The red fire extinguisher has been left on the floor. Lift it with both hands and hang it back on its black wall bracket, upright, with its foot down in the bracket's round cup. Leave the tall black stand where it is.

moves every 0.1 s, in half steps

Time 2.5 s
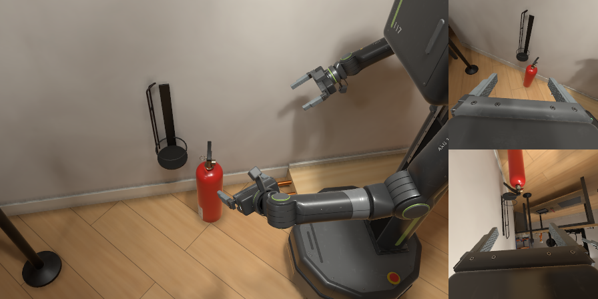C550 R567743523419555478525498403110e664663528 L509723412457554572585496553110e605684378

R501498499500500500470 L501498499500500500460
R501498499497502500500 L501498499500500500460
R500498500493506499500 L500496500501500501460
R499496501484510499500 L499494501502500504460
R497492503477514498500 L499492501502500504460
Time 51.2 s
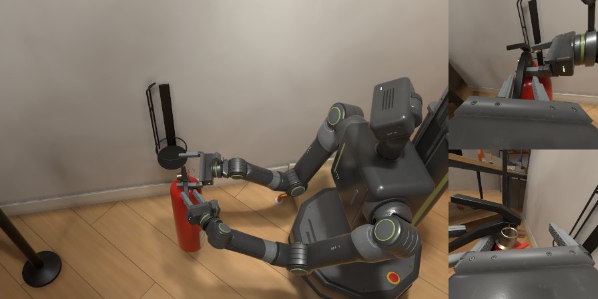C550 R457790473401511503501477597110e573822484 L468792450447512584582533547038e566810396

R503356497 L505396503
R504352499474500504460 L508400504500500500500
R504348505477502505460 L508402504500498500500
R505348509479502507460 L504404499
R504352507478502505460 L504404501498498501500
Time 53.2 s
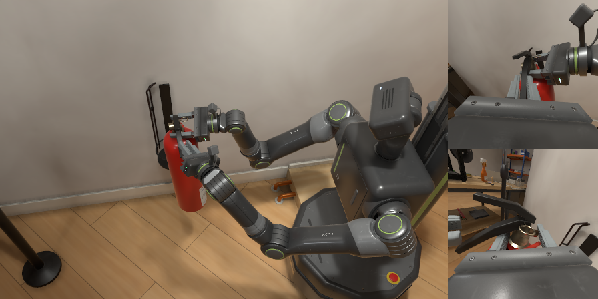C550 R454738480401512501497473596058e537795498 L467733458446510583581534548022e544782398

R510462493 L506496498500500500527
hold
L506494498
L496500495499502498500
L485508492501502496500
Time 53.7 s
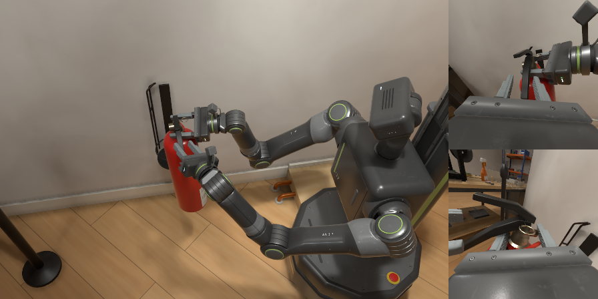C550 R454738480401513501497473596058e537795497 L466734458446511584581533548042e543781397

L488520495501502496500
L499530503
L506530504499502498500
L506520506
L506508504
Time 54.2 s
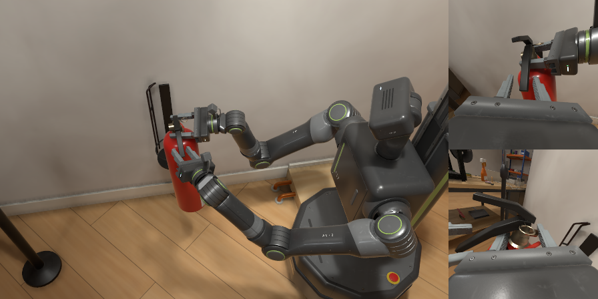C550 R454738480401513501497473596058e537795497 L464743459448513584583530546042e545784397

L506498500
hold
L505492496501500502460
L506494498501500502460
L506494498501500502460
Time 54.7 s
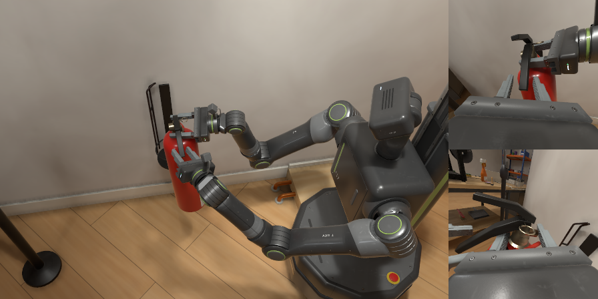C550 R454738480401512501497473596058e537795497 L464743459448513584583531547042e545784398

hold
R510460493 L508492498500500500469
L505492496
hold
hold
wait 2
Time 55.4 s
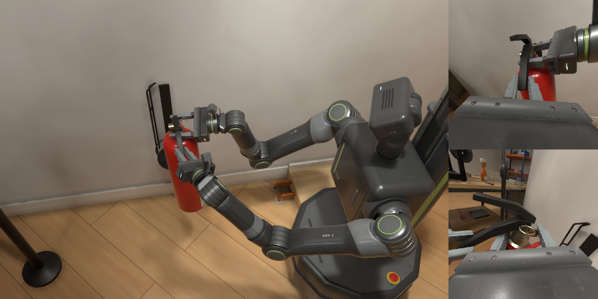C550 R454738480401513501497473596058e537795497 L464743459449513585583531546021e545784398

hold
R511458494 L505490496
R511448494e487468504 L505480496e500488500
R511432494e489454504 L505466496e500472500
R513418494e486440502 L505450496e500460500
R513408494e482432504 L505442496e497454499
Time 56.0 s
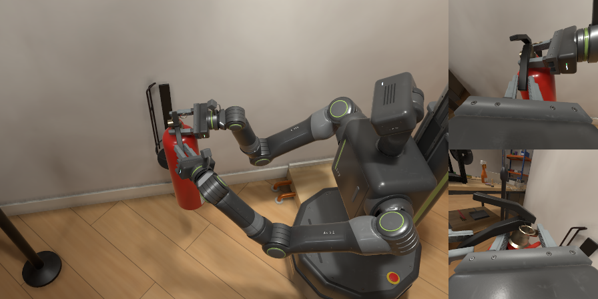C550 R454732480401513501497473596058e537789497 L464737459449513585583531546021e545778397

R511412494e482432504 L505444496e497454499
R513416494e485438505 L505448496e500456500
R511422494e489442504 L503454497e500460500
R511422494e489442504 L503454497e500460500
R513422494e489442504 L505454496e500460500
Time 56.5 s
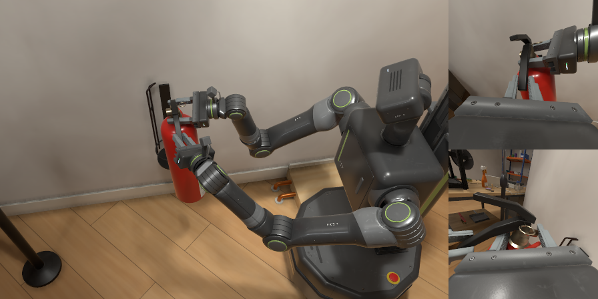C550 R454720480401513501497473596058e536776497 L464724459449513585583531546021e544766397

R513422494e489442504 L505454496e500462500
R513424494e489444504 L505456496e502462499
R513430494e492448502 L505462496e504466501
R513442494e494458502 L505474496e505476503
L505488496
